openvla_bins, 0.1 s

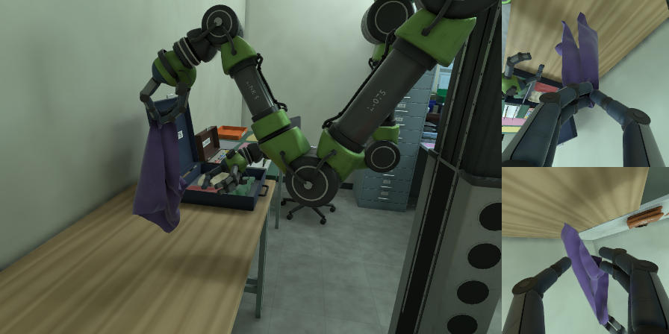R -113 58 934, -53 60 -60, 79 9 -61, 40, tips 0 -29 145, 12 28 147, -12 28 146. L -201 -118 720, -37 73 57, -89 -12 -44, 0, tips 0 16 143, 12 1 145, -12 2 144. Base. Camera 1356, 5 -95 -31

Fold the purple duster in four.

128 128 127 128 128 128 80 128 128 128 128 128 128 128 128 128 128 124 126 130 127 130 0 128 128 128 128 128 128 128 128 128 128 128 128
